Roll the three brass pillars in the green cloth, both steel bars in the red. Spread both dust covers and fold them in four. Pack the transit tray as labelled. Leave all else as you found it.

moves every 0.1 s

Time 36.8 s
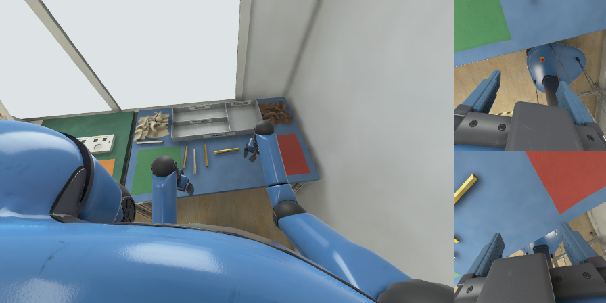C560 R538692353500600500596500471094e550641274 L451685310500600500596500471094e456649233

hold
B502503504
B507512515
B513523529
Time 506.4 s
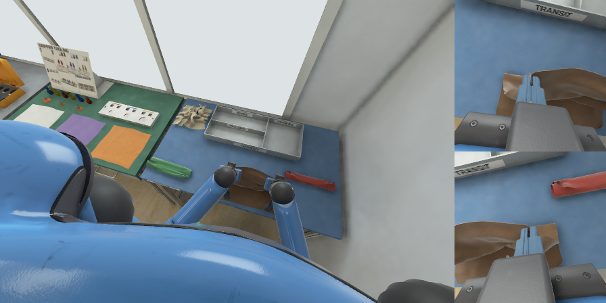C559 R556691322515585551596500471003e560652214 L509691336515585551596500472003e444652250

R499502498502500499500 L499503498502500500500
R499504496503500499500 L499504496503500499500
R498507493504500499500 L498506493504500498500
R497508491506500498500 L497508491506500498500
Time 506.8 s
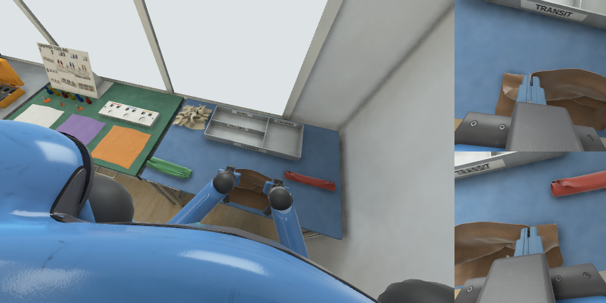C560 R556693320517582555596500471003e561651210 L508693334517582555596500472003e441652247

R497508490507500498500 L497509491507501498500
R497509490507500498500 L497509490507501498500
R497509490507500498500 L497509490507500498500
R497510491507499498500 L497510491507500498500
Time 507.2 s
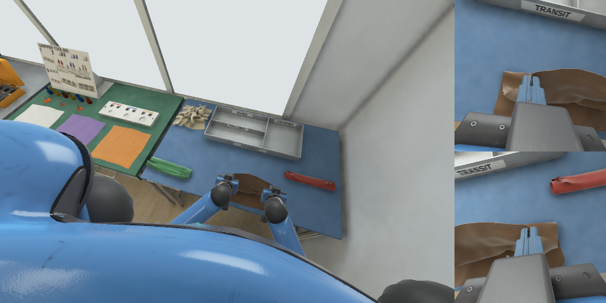C559 R554697315519575564596500471003e565649202 L507697330519575564596500471003e433649244

R498510491507499498500 L497509491507500498500
R498509491507500498500 L497509490506500498500
R497509491506500499500 L497510491506500498500
R497509492505500499500 L498510492505500498500
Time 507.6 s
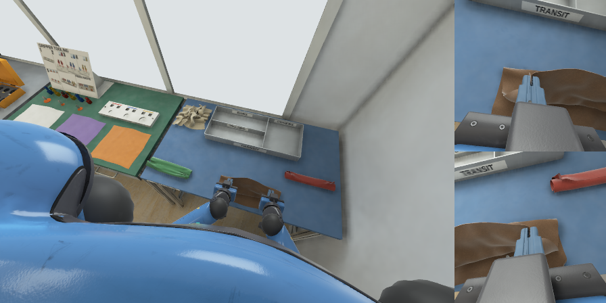C559 R553702312521568571596500471003e569647197 L505702326521568571596500471003e427647243

R498510492505500499500 L498510492504500499500
R498510493504500499500 L497510493504500499500
R498511493503500499500 L498510493504500499500
R498510493503500499500 L498510493503500499500
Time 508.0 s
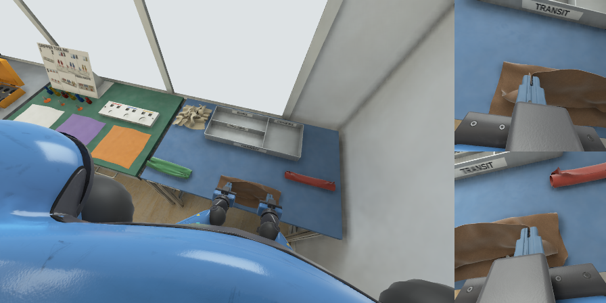C560 R552706308522563574596500471003e573646196 L505706322522563575596500471003e423647244

R498510493504500499500 L498510493503500499500
R498510493504500499500 L498510493504500499500
R498510493503500499500 L498510493504500499500
R498509494503500499500 L498509494503501499500
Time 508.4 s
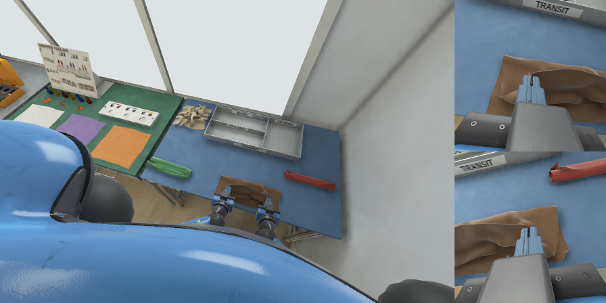C559 R552711305523558578596500471003e577645197 L504710320523558578596500471003e421646247

R498507495503500499500 L498508495502501499500
R499505496 L499505496
R500503498 L499503497501500500500
R500502499
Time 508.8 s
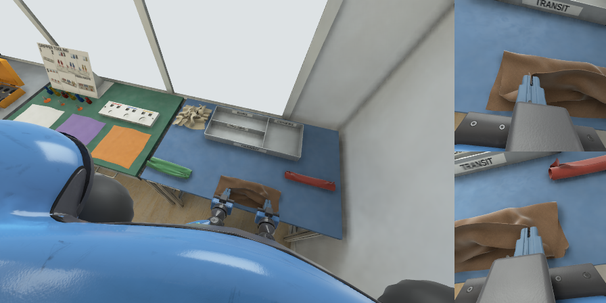C560 R551713304524557579596500471003e579645198 L503713318524556579596500471003e420646249

hold
hold
hold
R500497501 L501497501
R500493502 L501494502
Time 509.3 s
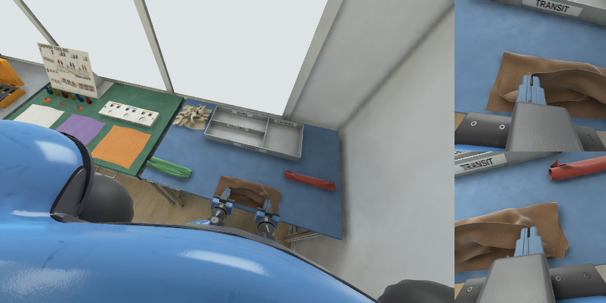C560 R551712304524557579596500471003e579645198 L503712318524556579596500471003e420646249

R501489503 L501489504
R502485504 L501485505
R503480506501500500500 L501480506
R503477508 L502478508
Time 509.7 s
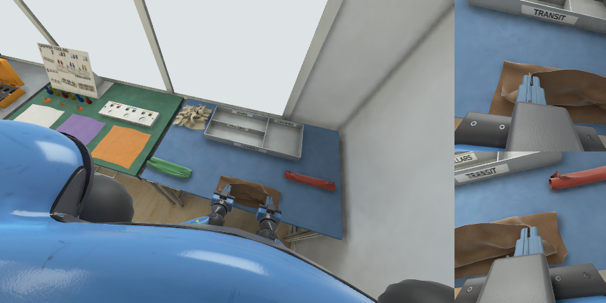C560 R552705306523556579596500471003e578645196 L504705321524557579596500471003e419645247

R504477510 L503477511
R504477512 L503476513
R504477515 L504477515
R505478517 L505478517
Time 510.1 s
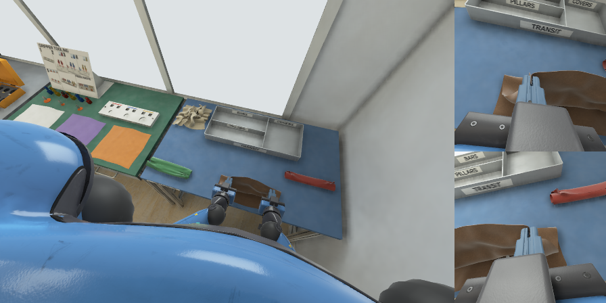C559 R554695312523556579596501471003e574645195 L505695327524557579596500471003e422646243

R506480519 L506479519
R506482521499500500500 L506482520
R507486523 L507487523499500500500
R508490525499500500500 L508490525498500500500
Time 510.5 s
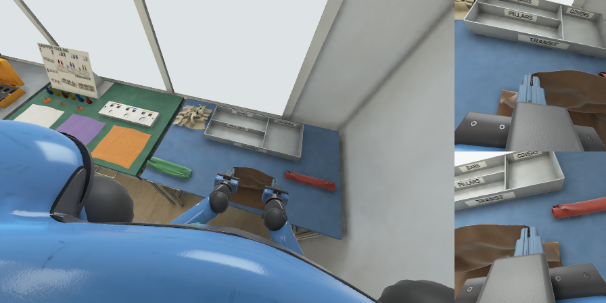C559 R557688322523557579596500471003e567648199 L508688336524557578596500471003e429648242

R508493526498500500500 L508492526
R508495526 L508495526499500501500
R508499526498500501500 L508499526498500501500
R508503525 L508503526
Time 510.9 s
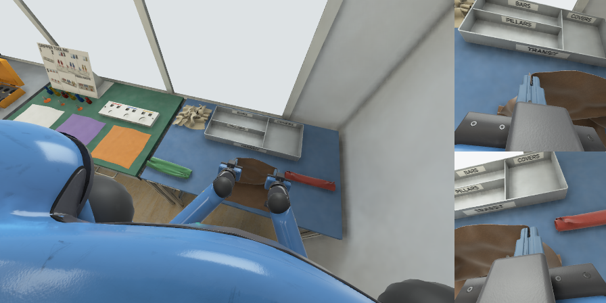C560 R560686334523560577596500471003e561651208 L512686348524560577596500471003e439651246

R508507525498501500500 L507507526498499501500
R507509525 L507509525
R507510524499500501500 L507510523499500500500
R507511521 L507511521
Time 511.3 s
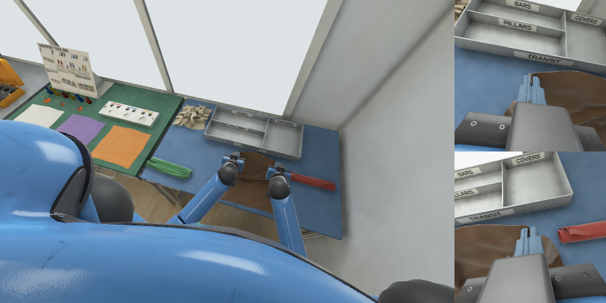C560 R564691344523561576596500471003e558653219 L515691359523561576596500471003e448653253

R506513518499500500500 L506513518499500500500
R504515515499500500500 L504515515
R503516513 L503516513
R503516511 L504515511
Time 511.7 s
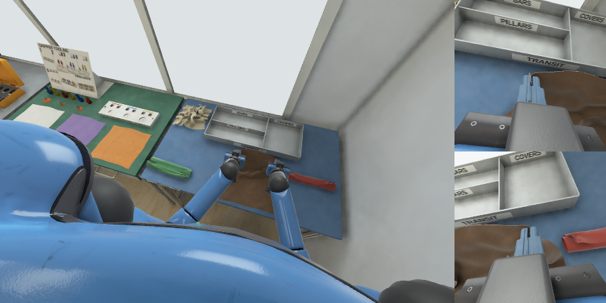C560 R566698351523562575596500471003e558653227 L517697366523562575596500471003e453653259

R502513506 L502513506
R500510500501500500500 L500511500
R498507493 L498507493501500500500
R497505487501500499500 L496505487502500500500
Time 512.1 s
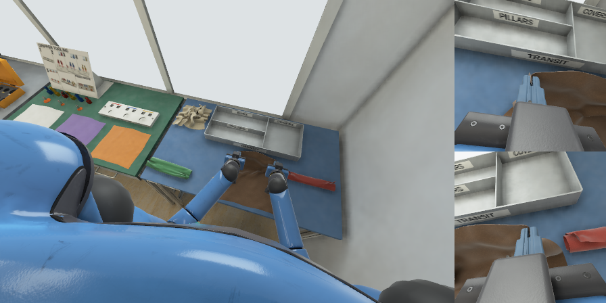C560 R565702350523561576596500471003e557653227 L517702364523561576596500471003e454653259

R495503485502500499500 L495503484502500499500
R494502483 L495502483
R495502483501500500500 L495502484501500500500
R496503484501500500500 L495503484502500500500
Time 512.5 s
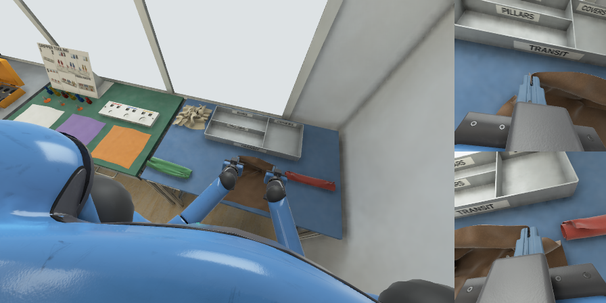C559 R563703343524559577596500471003e558653221 L515703358523559577596500471003e449653255

R495502484502499500500 L495503483
R495501484 L495502483501500499500
R495502483501500499500 L495501483501500499500
R495502483 L495501483
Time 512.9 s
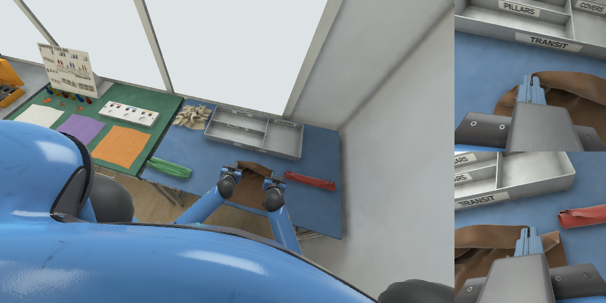C559 R561704336524558578596500471003e560652214 L513704350523558578596500471003e444652250

R495502483501500500500 L495502484501500500500
R495502484501500500500 L495502484
R495502484501500500500 L496503484501500500500
R495503484501500500500 L495503484
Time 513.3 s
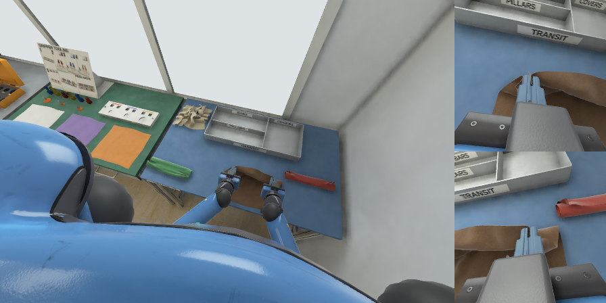C560 R559705328524557579596500471003e562651208 L511705343523557579596500471003e439651247

R495504485 L496503485
R495504486 L495504486
R496504486 L496504486
R496504486 L496505486
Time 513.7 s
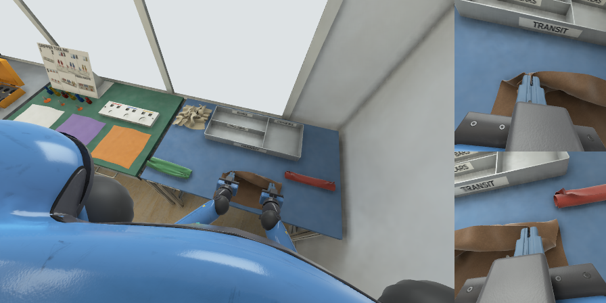C559 R557707322524556579596500471003e565650203 L509707336523557579596500471003e434650245

R496504486 L496505486
R496505486 L496504486
R496504487 L496504487
R497503489 L496503490
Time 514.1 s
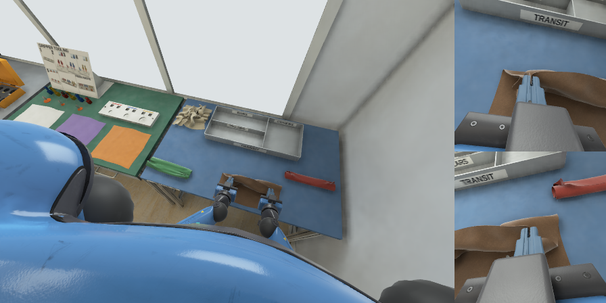C559 R555709316524556579596500471003e568648200 L507709331523557579596500471003e429649245

R497502493 L497502493
R498502496 L499502495
hold
hold
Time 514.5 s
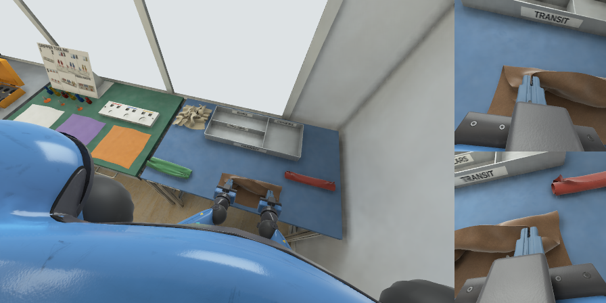C560 R555709315524556579596500471003e570648199 L506709329523557579596500471003e428648245

hold
hold
R500500498 L499500498
R499501497 L499501497
R498502494 L498502495
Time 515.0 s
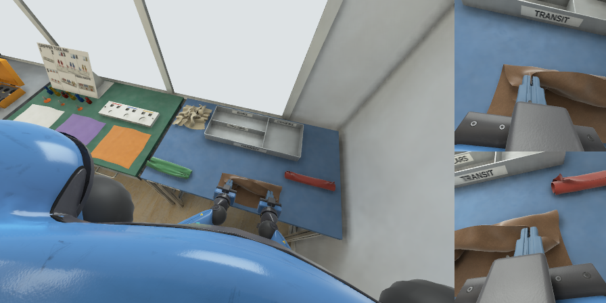C559 R554710314524556579596500471003e570648199 L506710328523557579596500471003e427648245

R498503492 L498503492
R497505490 L497504490
R496506489 L497505489
R496505489 L496506489
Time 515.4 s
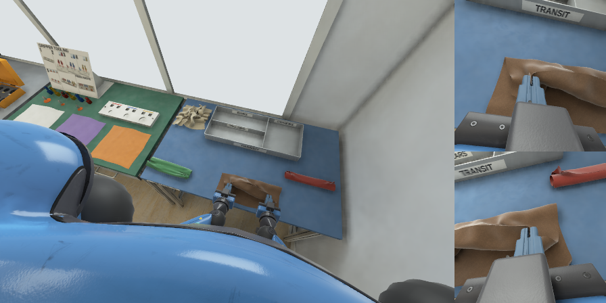C559 R553712309524556579596500471003e573647198 L505712324523556579596500471003e424647246

R496505489 L497506489
R497505489 L497505489
R498505490 L497505489
R498505491 L497505490
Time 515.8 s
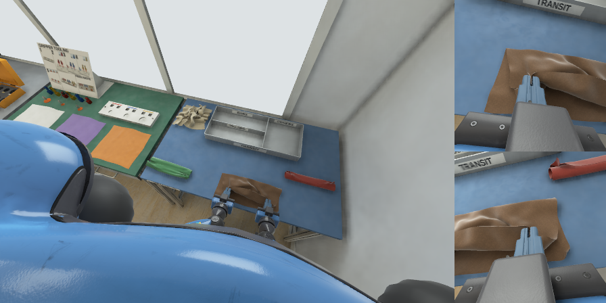C560 R552714305524556579596500471003e577646198 L503714319523556579596500471003e421647249

R498505491 L496505491
R497505491 L496505491
R497504491 L497505491
R498504492 L498504492
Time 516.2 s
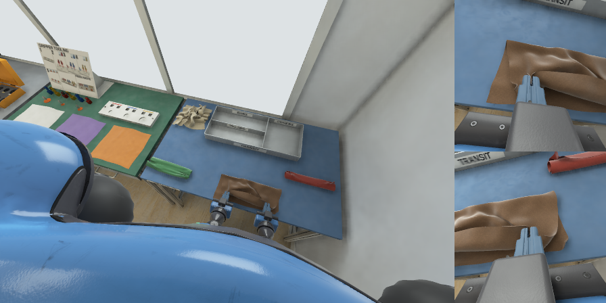C559 R551716301524556579596500471003e581645200 L502716315523556579596500471003e419646251

R499504494 L497503493
R499503495 L498502495
R499501497 L499501497
L500501499
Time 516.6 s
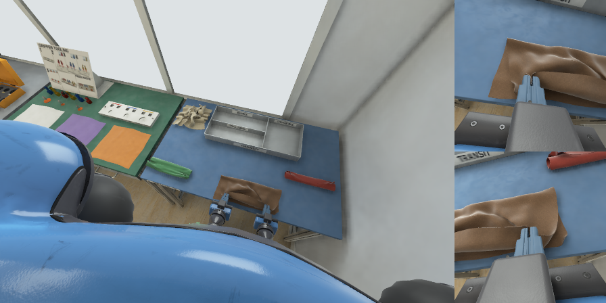C560 R550717299524556579596500471003e583645200 L501717313523556579596500471003e418646253

hold
hold
R500500499
hold
R500500500
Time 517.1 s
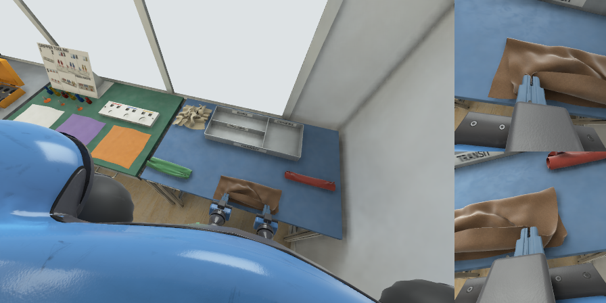C560 R550717299524556579596500471003e583645200 L501717313523556579596500471003e418646253

hold
L500499500
R500497501 L500497501
R501494503 L501494503
R502490505 L501490505
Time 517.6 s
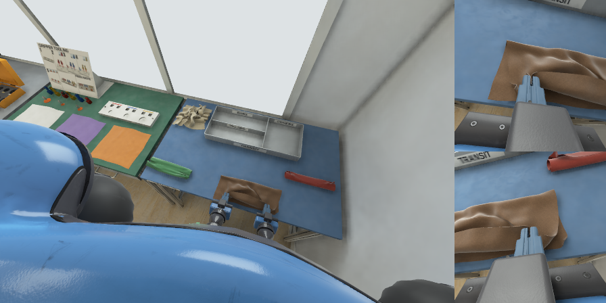C560 R551716300524556579596500471003e583645200 L501715314523557579596500471003e418646253

R503485507 L501485508
R504481509 L502481510
R504479511 L503479511
R504478513 L503478513
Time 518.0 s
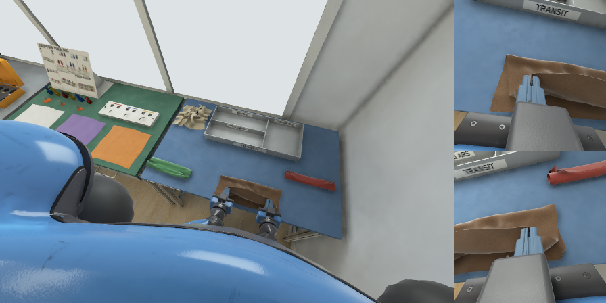C559 R552707304524557579596500471003e580644196 L503707318523557579596500471003e418645248

R505478515 L503478515
R505478517 L505478516
R506478518 L506478518
R506479519 L505479519
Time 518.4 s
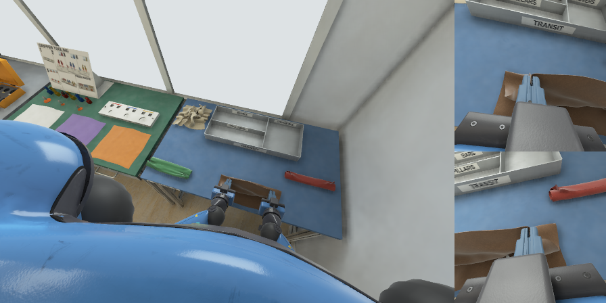C559 R555698312524556579596500471003e574645195 L505698326523557579596500471003e421646244

R506480519 L506480520
R507482521 L507483521
R507486523 L507486523
R508490525 L507490526
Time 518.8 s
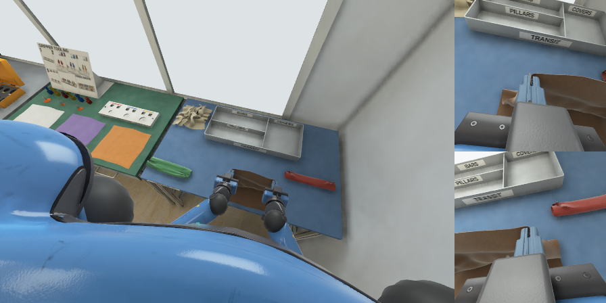C559 R558691321524556579596500471003e567648198 L508691336523557579596500471003e429648242

R508493527 L508493527
R508495527 L508495527
R508497527 L508496527
R508500525 L507499525
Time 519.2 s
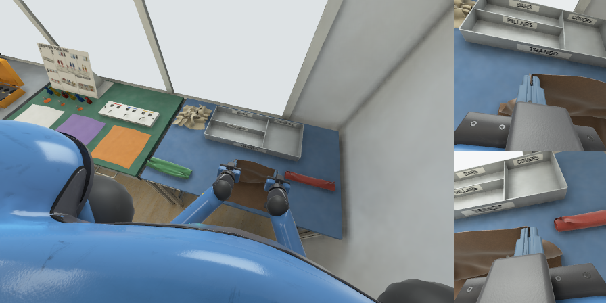C560 R561689333524556579596500471003e562651207 L511689348523557579596500471003e438651245

R508503523 L507503523
R507507521499500500500 L506508521
R506511519 L506512520499500500500
R505514518 L505514519
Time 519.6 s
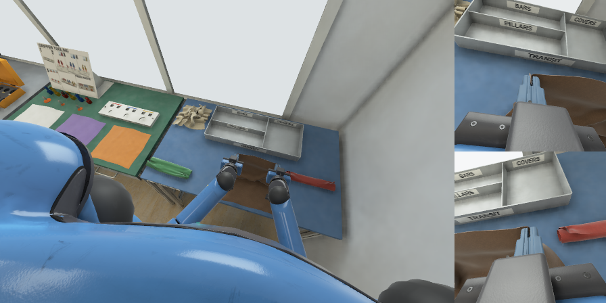C559 R564693343524557579596500471003e559653216 L514693357524557579596500471003e446653251

R505515518499500500500 L505514518499500500500
R505514517 L505514517499500500500
R505514515499500501500 L504514516
R503512509 L503512510
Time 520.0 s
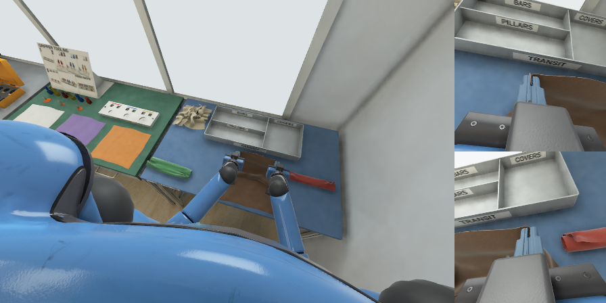C560 R566700350523558578596500471003e558653224 L516700364524558578596500471003e452653257

R501510502 L501510502
R499507494 L498507494
R496506488501500499500 L496506488
R495505484 L496504485501500500500
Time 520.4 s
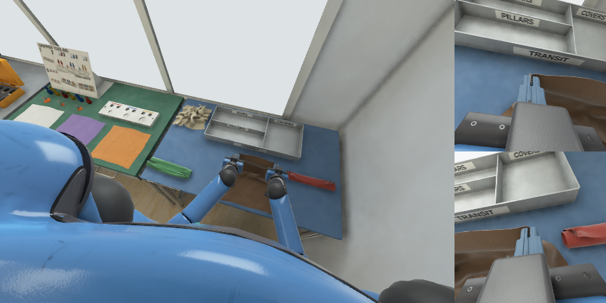C560 R565703347524558578596500471003e558653223 L515703361524558578596500471003e451653256

R495504483502500499500 L495504484502500500500
R495504484 L495504485
R495504484501500500500 L495505485501500499500
R495504484501501500500 L495504484501500499500
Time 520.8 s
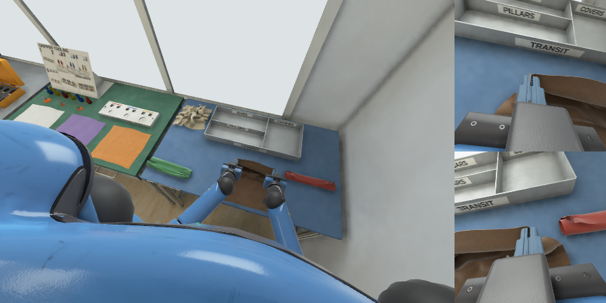C560 R563705339524556579596500471003e559653217 L513705355524556579596500471003e447653252

R495504483 L495504484502500500500
R495503483501500500500 L495503484
R496503483502500500500 L495503484501500500500
R495503483502500499500 L495503484501500499500
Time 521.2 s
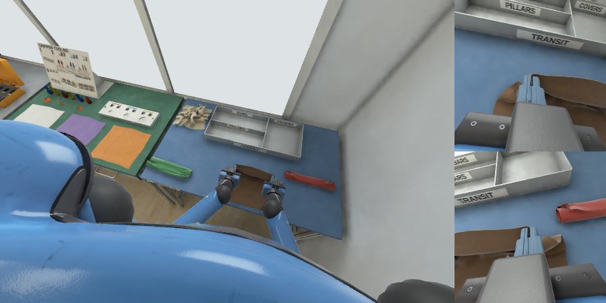C559 R561706332525554580596500471003e561652211 L511706348524554580596500471003e442652248

R495503484 L495504485
R496504485501500500500 L496504485501500500500
R496505487502500500500 L496504487502500500500
R496505488502500499500 L496504488502500499500
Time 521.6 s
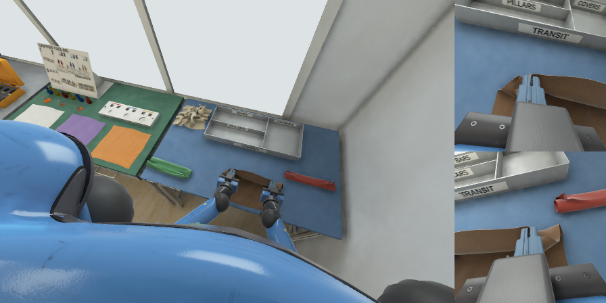C560 R559708326525552582596500471003e563650206 L509708341525552582596500471003e437651246

R497504488502500499500 L496504488502500499500
R497504488 L497505488502500500500
R496504488502500500500 L496505488502500500500
R496505488502500499500 L496505489
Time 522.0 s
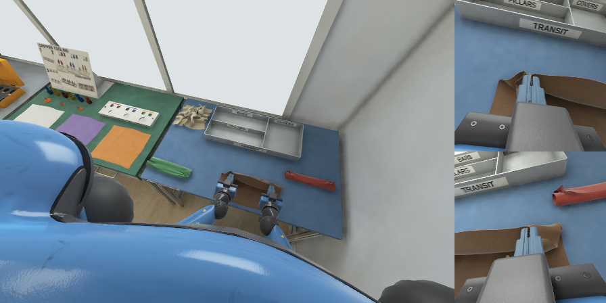C560 R557710320525550583596500471003e566649203 L508710336525550583596500471003e433650245

R497505488502500499500 L497505489501500499500
R497504490 L497504490502500499500
R497503492501500500500 L497503491
R498502494 L498502494501500500500
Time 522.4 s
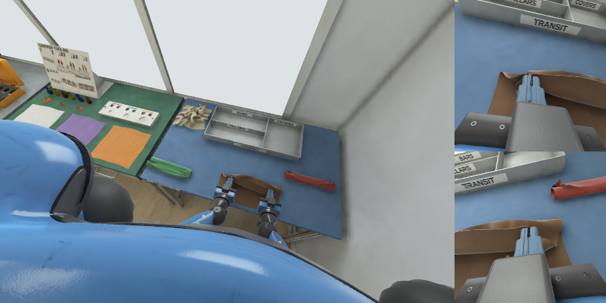C559 R556712316526548584596500471003e569648201 L506712332525548584596500471003e430649245

R499501496 L499501497
R500501498 L499501498
hold
L500500500
